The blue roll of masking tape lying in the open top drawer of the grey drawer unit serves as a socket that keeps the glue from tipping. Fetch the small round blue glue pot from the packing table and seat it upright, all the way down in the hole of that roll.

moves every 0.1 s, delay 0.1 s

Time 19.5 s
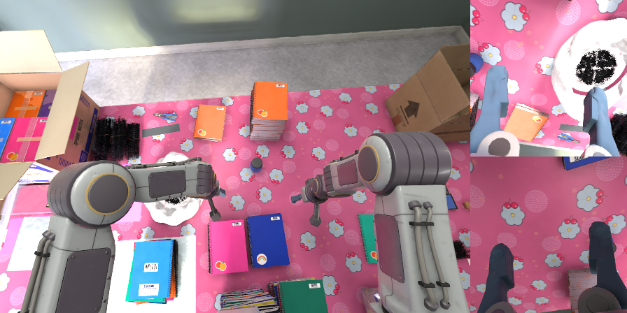C569 R560688282500600500400500491072e557572274 L478680284500600500400500491072e450576264

hold
B500496495
B500485482
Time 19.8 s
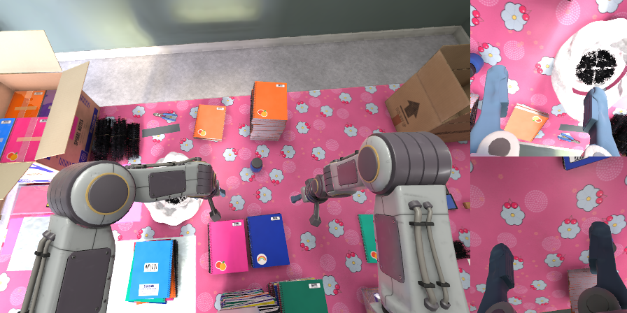C569 R560688282500600500400500491072e557572274 L478680284500600500400500491072e450576264

B499470464
B498456448
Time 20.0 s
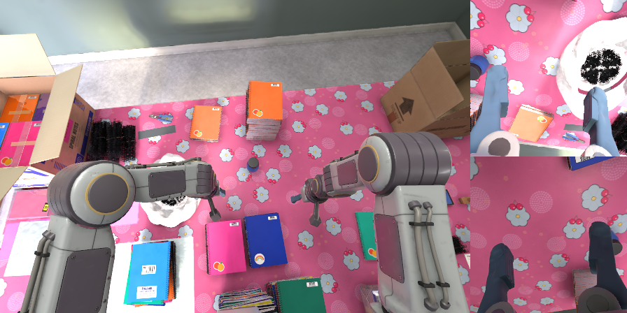C569 R560688282500600500400500491072e553572275 L478680284500600500400500491072e446576263

B497448438
B497445435
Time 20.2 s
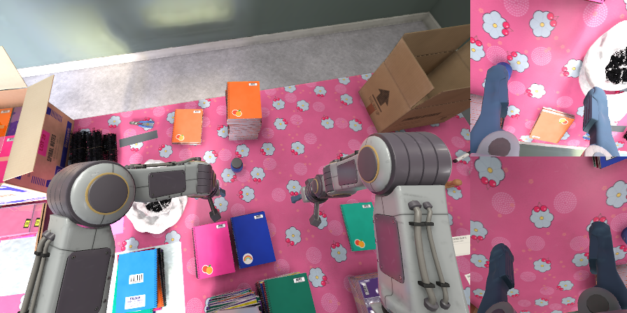C569 R560688282500600500400500491072e557572274 L478680284500600500400500491072e450576264

B497447437
B498454445
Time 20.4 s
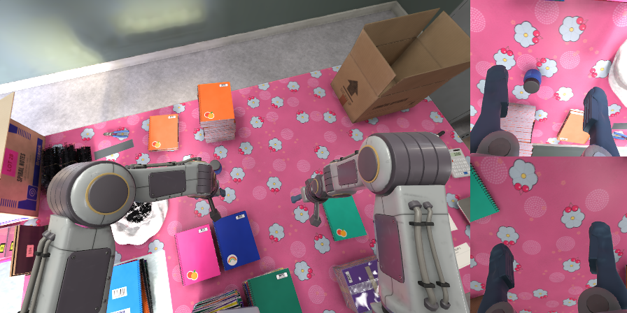C569 R561688282500600500400500491072e557572274 L479680284500600500400500491072e450576264

B499465458
B499480474
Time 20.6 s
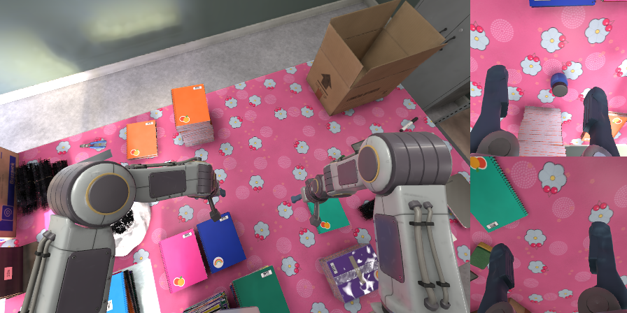C569 R561688282500600500400500491072e557572274 L479680284500600500400500491072e450576264

B500492488
B505493488
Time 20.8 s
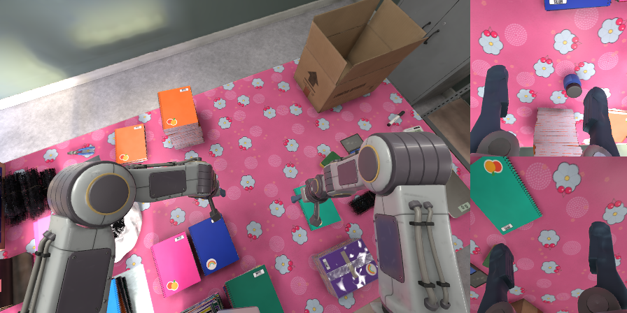C569 R561688282500600500400500491072e557572274 L479680284500600500400500491072e450576264

B512485476
B519473459
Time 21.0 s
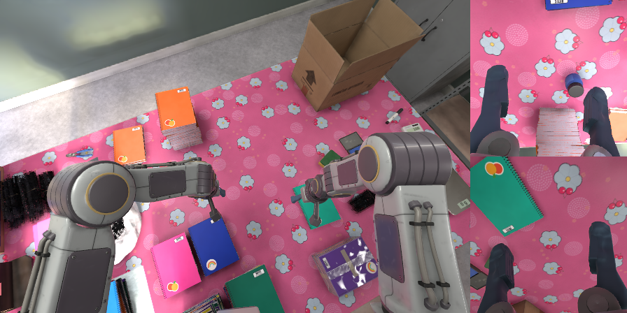C569 R560688282500600500400500491072e557572274 L478680284500600500400500491072e450576264

B524463445
B527455435
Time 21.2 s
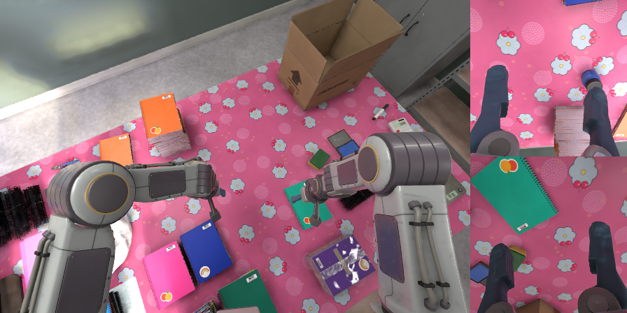C569 R560688282500600500400500491072e557572274 L478680284500600500400500491072e450576264

B530451430
B530451428
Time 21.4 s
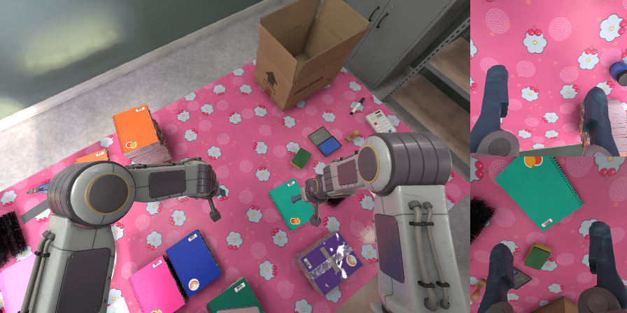C569 R560688282500600500400500491072e557572274 L478680284500600500400500491072e450576264

B529453430
B527457436
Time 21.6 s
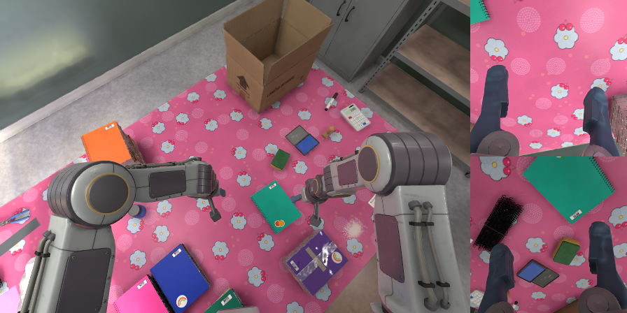C569 R560688282500600500400500491072e557572274 L478680284500600500400500491072e450576264

B523463445
B518472457
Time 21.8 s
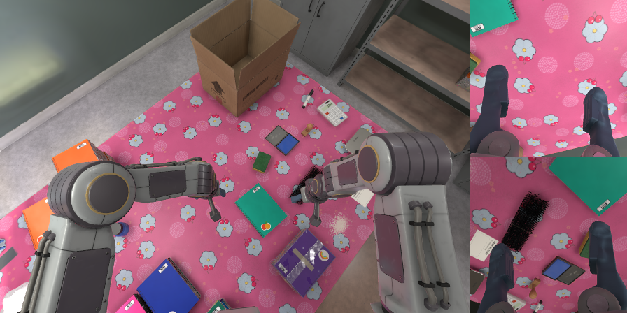C569 R561688282500600500400500491072e554572274 L479680284500600500400500491072e447576262

B512482472
B505492488
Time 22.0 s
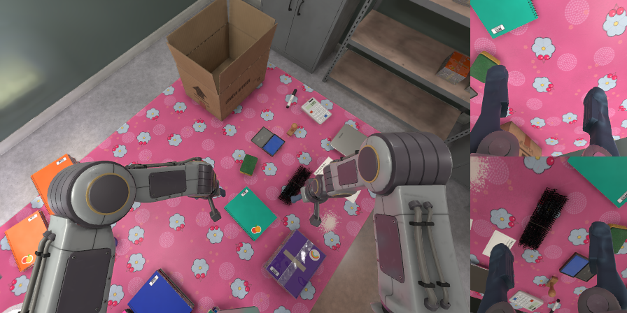C569 R561688282500600500400500491072e556572274 L479680284500600500400500491072e449576264

hold
hold
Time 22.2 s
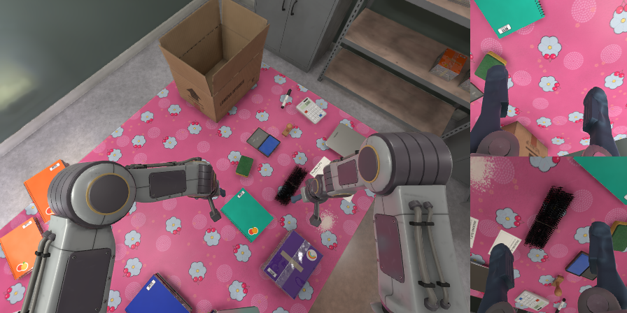C569 R560688282500600500400500491072e557572274 L478680284500600500400500491072e450576264

hold
hold
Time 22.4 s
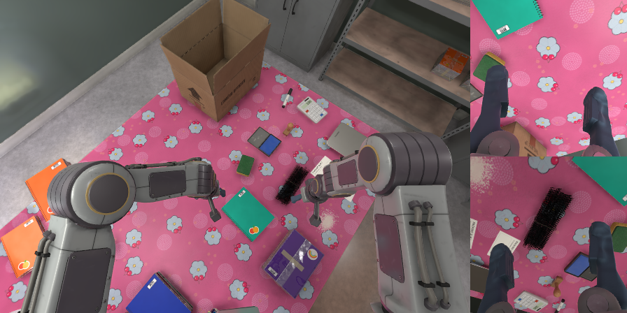C569 R560688282500600500400500491072e557572274 L478680284500600500400500491072e450576264

hold
R500501500 L500501500
R500506500e500506500 L500506500e500506500
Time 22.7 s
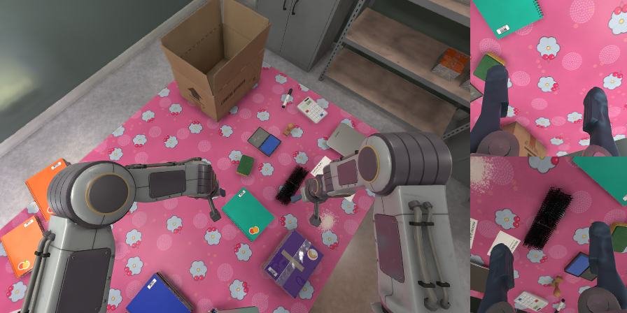C569 R560688282500600500400500491072e557572274 L478680284500600500400500491072e450576264

R500513500e500513500 L500514500e500514500
R500522500e500522500 L500522500e500522500
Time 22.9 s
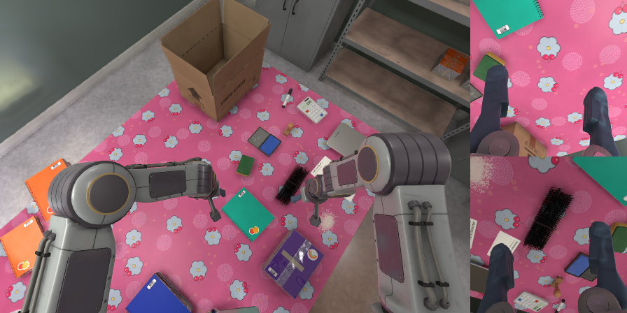C569 R560688282500600500400500491072e557572274 L478680284500600500400500491072e450576264

R500529500e500528501 L500528500e501528500
R500532500e500531501 L500531500e501530501
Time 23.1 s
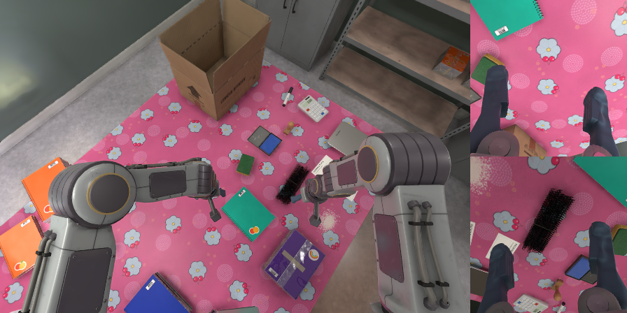C569 R560688282500600500400500491072e557573274 L478681284500600500400500491072e450576264

R500529500e500529501 L500530499e501529501
R500525500e500525500 L500526499e500525500
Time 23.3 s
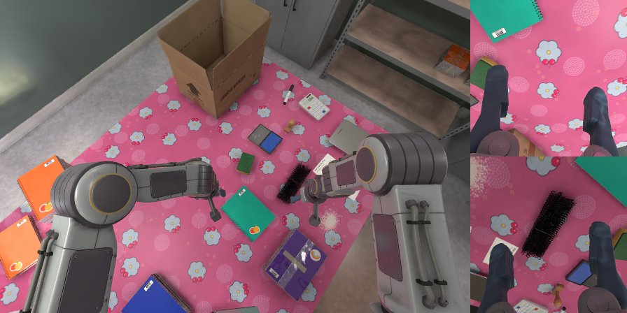C569 R560690282500600500400500491072e557573274 L478682284500600500400500491072e450576265

R500525500e500525500 L500525500e500525500
R500525500e500525500 L500525500e500525500
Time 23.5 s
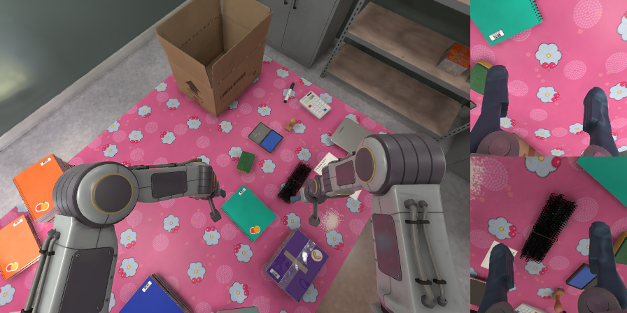C569 R560689282500600500400500491072e557574274 L478682284500600500400500491072e450577264

R500524500e500524500 L500524500e500524500
R500522500e500523500 L500522500e500523500
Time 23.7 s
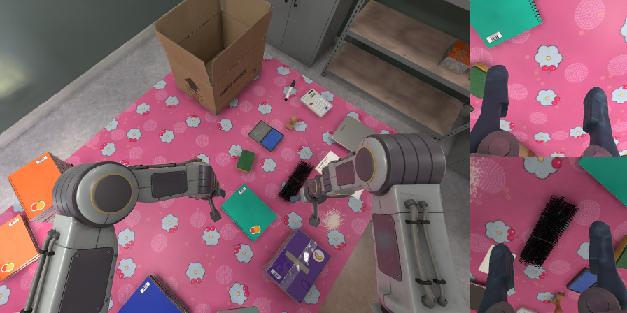C569 R560690282500600500400500491072e557573274 L478682284500600500400500491072e450576265

R500523500e500523500 L500522500e500523500
R500523500e500523500 L500522500e500523500
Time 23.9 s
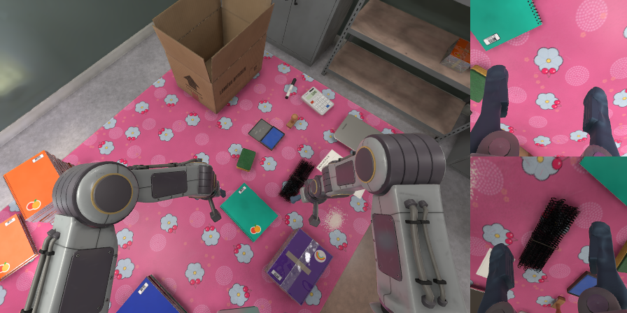C569 R560690282500600500400500491072e557573274 L478682284500600500400500491072e450576265

R500523500e500523500 L500523500e500523500
R500520500e500520499 L500521500e500521500
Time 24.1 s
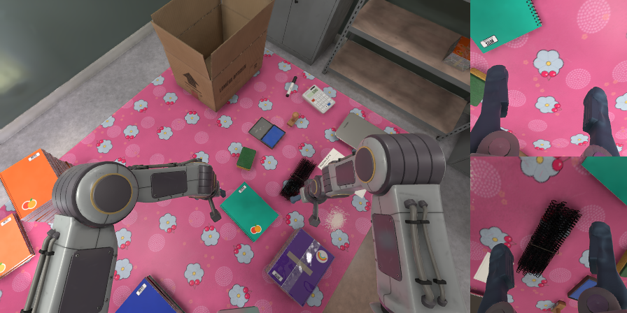C569 R560690282500600500400500491072e557574274 L478682284500600500400500491072e450577265

R500515500e500515498 L500515500e499516499
hold
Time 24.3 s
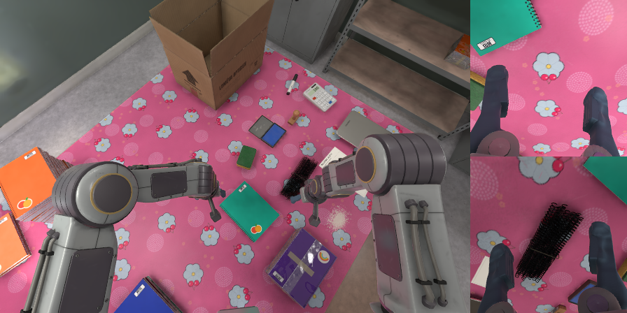C569 R560689282500600500400500491072e557573274 L478681284500600500400500491072e450576264

hold
hold
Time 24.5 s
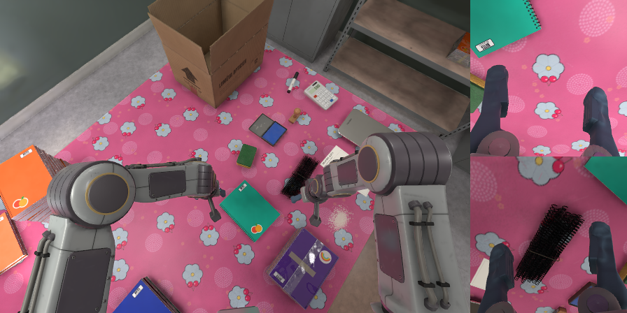C569 R560687282500600500400500491072e557572274 L478679284500600500400500491072e450575264

hold
L500501500
hold
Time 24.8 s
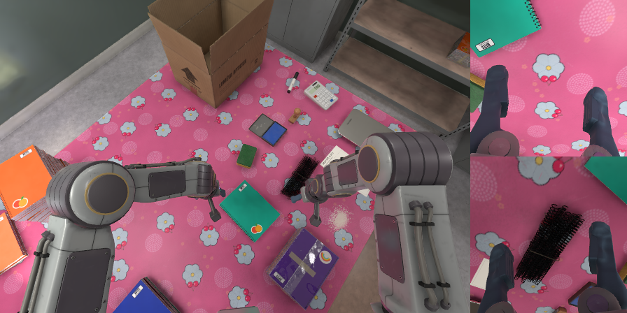C569 R560688282500600500400500491072e557572274 L478680284500600500400500491072e450575264

L497501499500499500500
L489501496500498500500
L478501492500496500500
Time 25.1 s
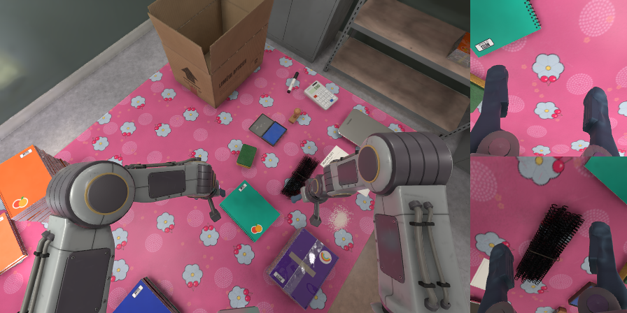C569 R560688282500600500400500491072e557572274 L476680283500600500401500489072e449575264

L466501488500494500500
L456502484500492500500
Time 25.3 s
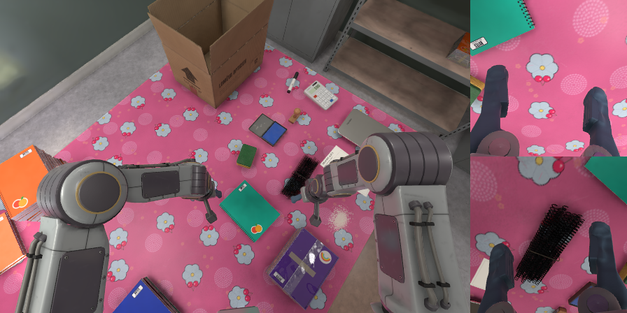C569 R560688282500600500400500491072e557572274 L472680282500600500401500487072e445574264

L447503480500491500500
L442503478500491500500
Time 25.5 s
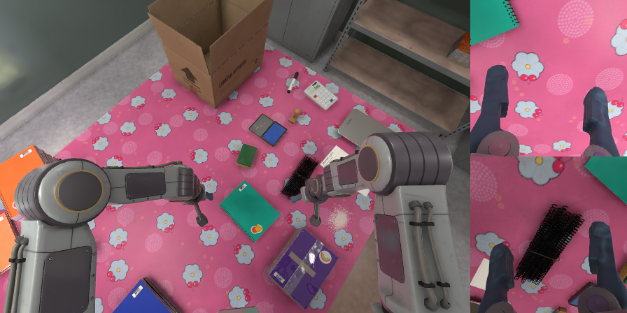C569 R560688282500600500400500491072e557572274 L464680278500600500402500482072e438573263

L439503477499491500500
L438503477499491500500
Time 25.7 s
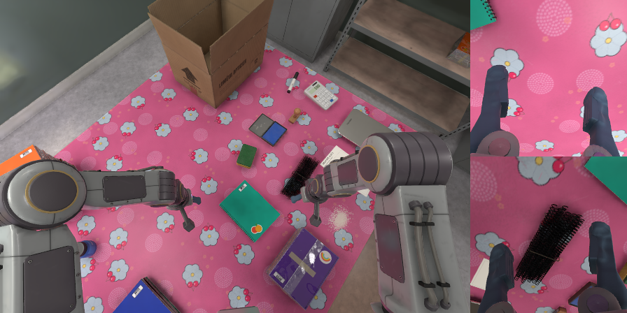C569 R560688282500600500400500491072e557572274 L453681275500600500403500476072e430572261

L438503477499491500500
L438503476500492501500
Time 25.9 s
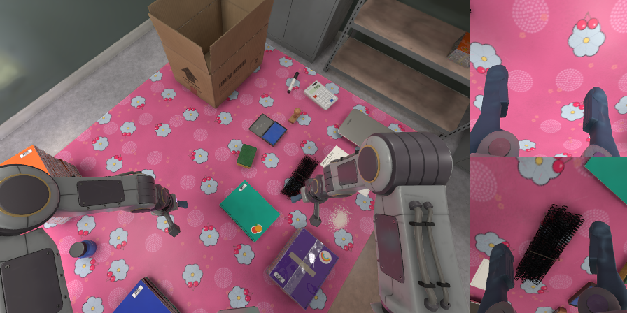C569 R560688282500600500400500491072e557572274 L442681271500600500404500471072e422571258

L438502477500492501500
L438503476500491501500e454500470
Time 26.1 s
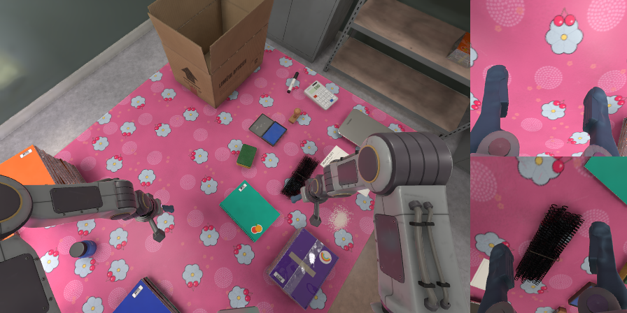C569 R560688282500600500400500491072e557572274 L429682266500600500406500465072e414570254

L438503477500491500500e456501467
L438503476500491500500
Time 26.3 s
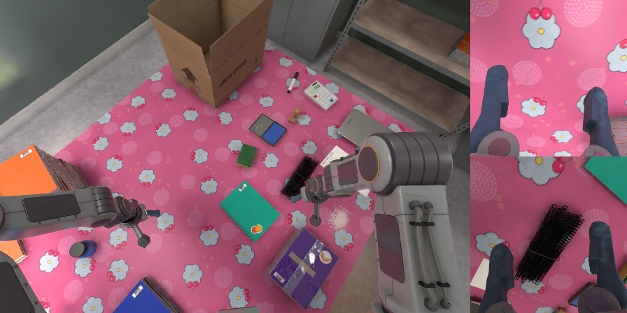C569 R560688282500600500400500491072e557572274 L418682262500600500408500460072e406570248

R500500500 L438503476500492500500
L438503477500491500500
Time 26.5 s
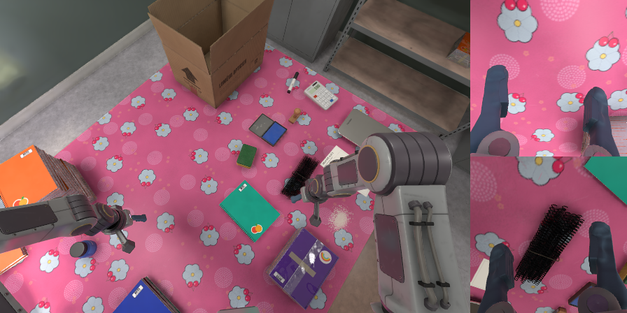C569 R560688282500600500400500491072e557572274 L407683258500600500410501456072e400570242

L438503477500491500500
L437502477500491501500
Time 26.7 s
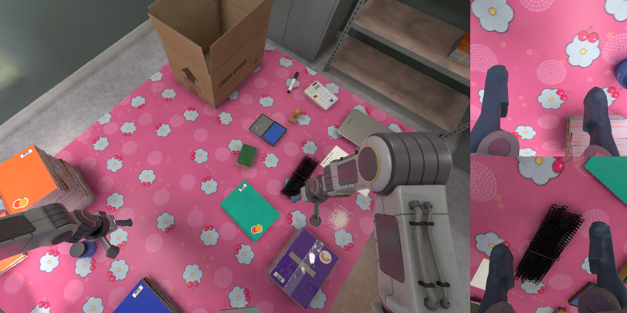C569 R560688282500600500400500491072e557572274 L396683254501600500413501451072e395570236

L437502477500492501500
L438504477500492501500
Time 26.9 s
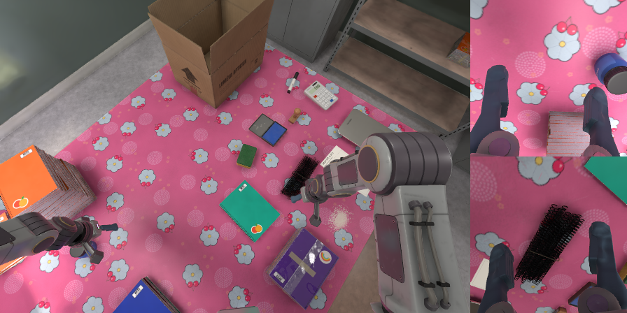C569 R560688282500600500400500491072e557572274 L385684250500600500416501446072e392571231

L439508477500491501500
L443514478500491501500
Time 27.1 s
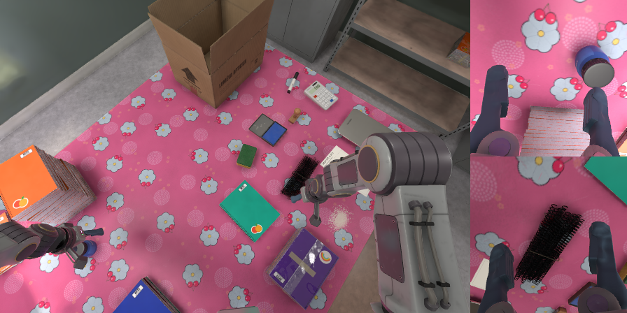C569 R560688282500600500400500491072e557572274 L378685247500600500418500443072e389573227

L451523482500493500500
L462529486500495501500
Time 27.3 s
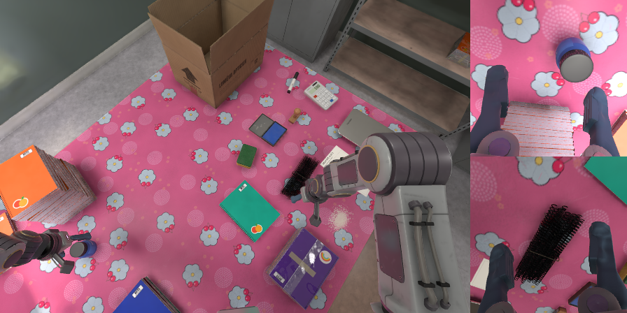C569 R560688282500600500400500491072e557572274 L368688243501600500421501439072e387577225

L475532491500497501500
L486529495
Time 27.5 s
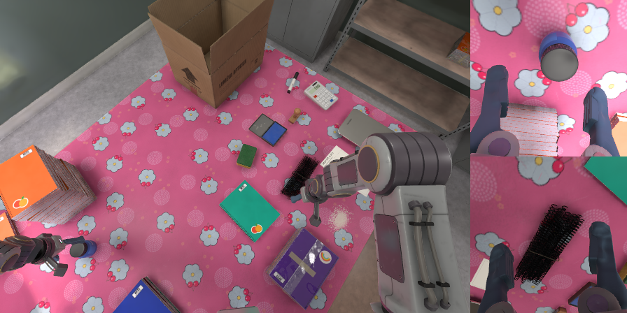C569 R560688282500600500400500491072e557572274 L362695241500600500422500437072e386584225

L493524498
L498516500
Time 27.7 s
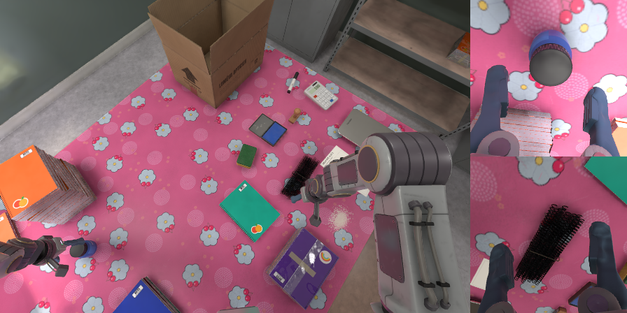C569 R560688282500600500400500491072e557572274 L361699240500600500422500437072e386588225

L500509501
hold
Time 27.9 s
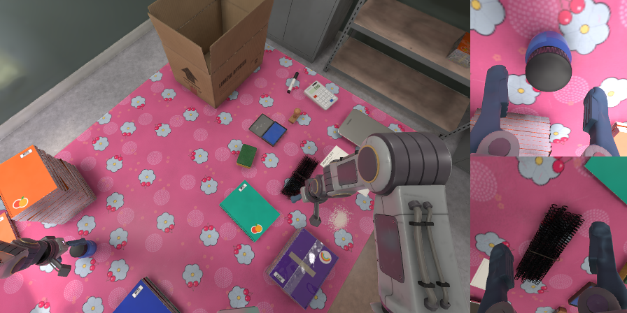C569 R560688282500600500400500491072e557572274 L361700240500600500422500437072e387590226

hold
hold
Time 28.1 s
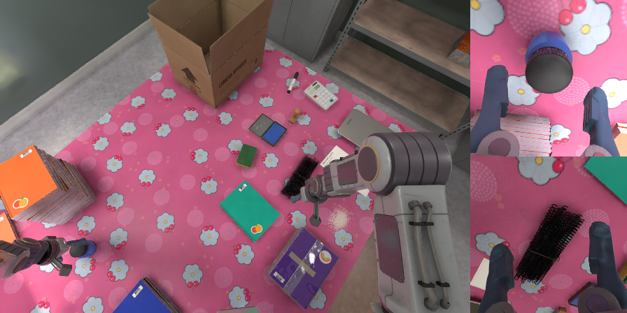C569 R560688282500600500400500491072e557572274 L361700241500600500422500437072e387591226

L501507500500500500493
L501514500
L501519500
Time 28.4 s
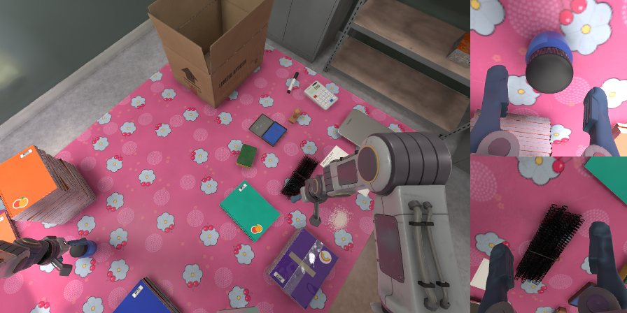C569 R560688282500600500400500491072e557572274 L361702241500600500422500437066e387593227

L500520499
L500517499
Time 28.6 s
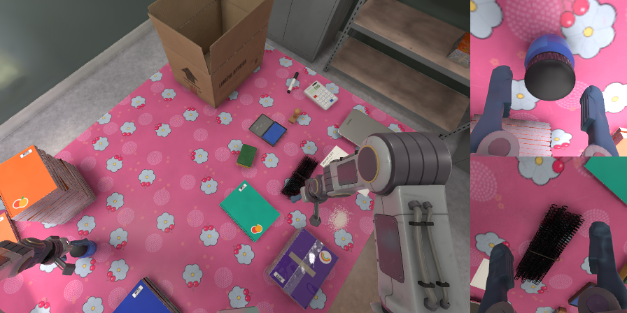C569 R560688282500600500400500491072e557572274 L361706241500600500422500437065e388596227

L500513499500500500460
L500508500500500500460
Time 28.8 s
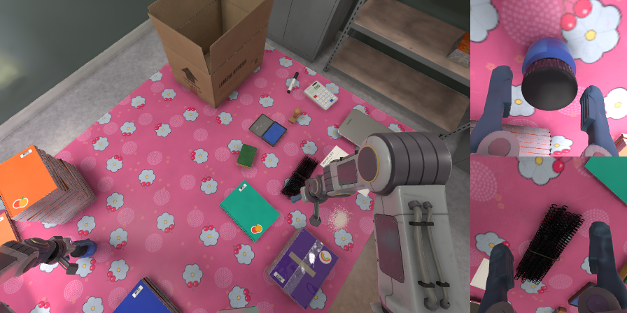C569 R560688282500600500400500491072e557572274 L361708240500600500422500437064e389599228

L499504501500500500460
L500502500500500500460
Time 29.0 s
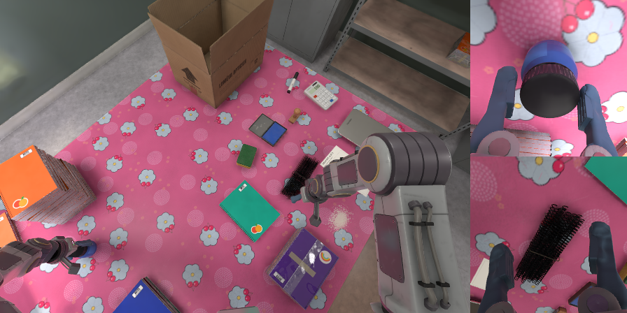C569 R560688282500600500400500491072e557572274 L361709240500600500422500437050e389600228

L500501500500500500490
L500501500500500500490
